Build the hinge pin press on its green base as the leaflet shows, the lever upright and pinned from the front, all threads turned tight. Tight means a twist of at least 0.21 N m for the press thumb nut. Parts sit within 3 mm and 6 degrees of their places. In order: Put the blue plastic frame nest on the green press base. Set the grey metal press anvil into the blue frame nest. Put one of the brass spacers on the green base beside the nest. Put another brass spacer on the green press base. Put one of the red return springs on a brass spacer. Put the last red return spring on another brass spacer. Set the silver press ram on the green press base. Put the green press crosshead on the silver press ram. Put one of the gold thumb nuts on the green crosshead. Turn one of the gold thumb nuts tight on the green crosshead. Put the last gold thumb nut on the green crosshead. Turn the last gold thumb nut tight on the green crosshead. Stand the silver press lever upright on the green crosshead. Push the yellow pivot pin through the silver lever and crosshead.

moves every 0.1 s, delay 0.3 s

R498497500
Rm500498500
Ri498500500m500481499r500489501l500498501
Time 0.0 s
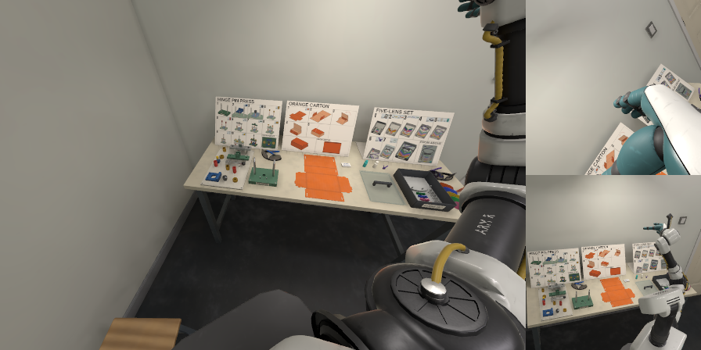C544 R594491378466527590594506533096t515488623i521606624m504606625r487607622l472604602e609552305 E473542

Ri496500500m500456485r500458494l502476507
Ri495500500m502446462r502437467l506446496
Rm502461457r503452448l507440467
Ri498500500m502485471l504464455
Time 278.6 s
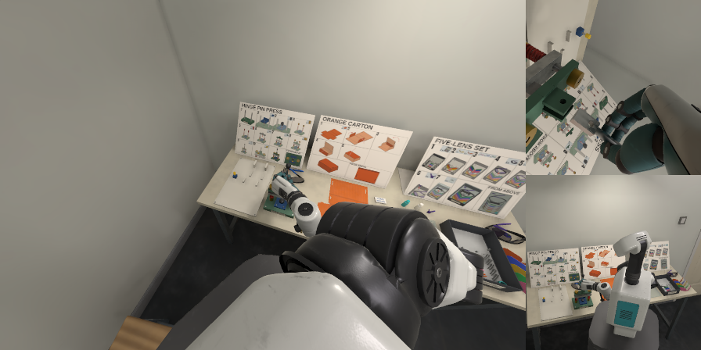C551 R527638364530525592405507529003t515537624i523556625m506555625r490543556l478542551e599602274 E459551

hold
hold
R498500501
R498501501499500501500
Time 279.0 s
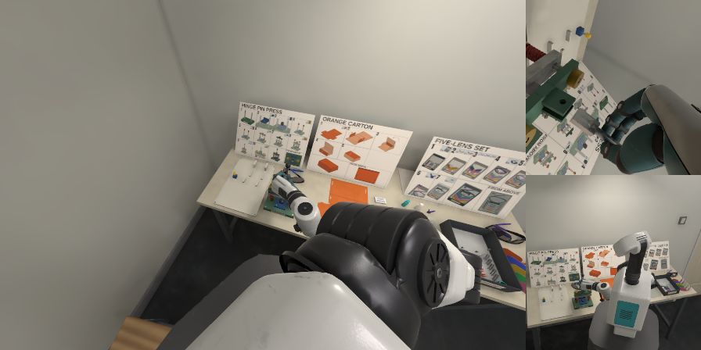C551 R526639365530525592405508529003t515537624i523556625m506555625r490543556l478542551e599602274 E459551

R498502501
R497502500499500501500
R497502500499500502500
R498502500
R499502501
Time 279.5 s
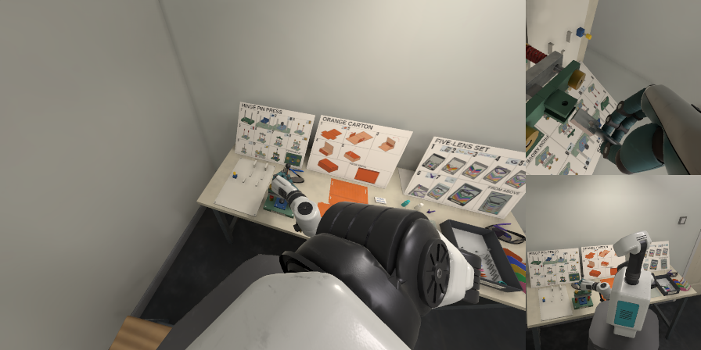C551 R526640365530527592405507529003t515537624i523556625m506555625r490543556l478542551e599602274 E459551

R499501501
R498500502
R498500502501500499500
R498500501503500498500
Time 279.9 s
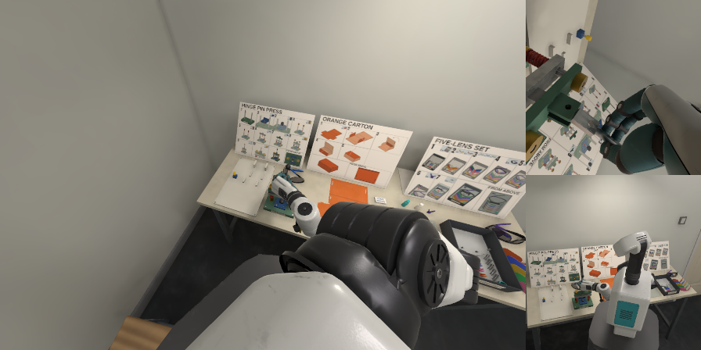C551 R526641365529528592404505529003t515537624i523556625m506555625r490543556l478542551e599603274 E459551

R498499498506500498500t500521492
R497500496508500497500
R497501495509500497500
R497501495510500496500
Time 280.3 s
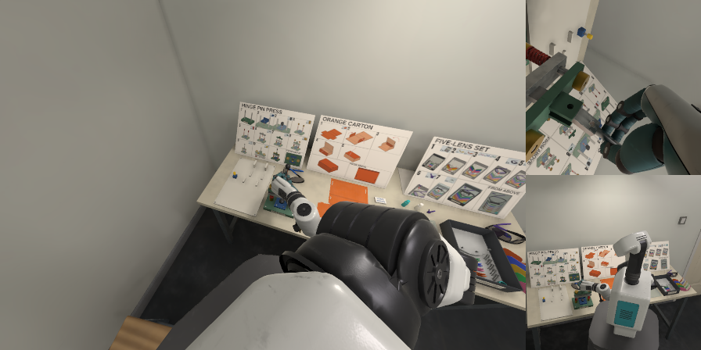C551 R526641366530525592404506529003t515537624i523556625m506555625r490543556l478542551e598604273 E459551

R497501496510500496500
R497502497509500497500
R497503497507499498500
R497505496506499498500
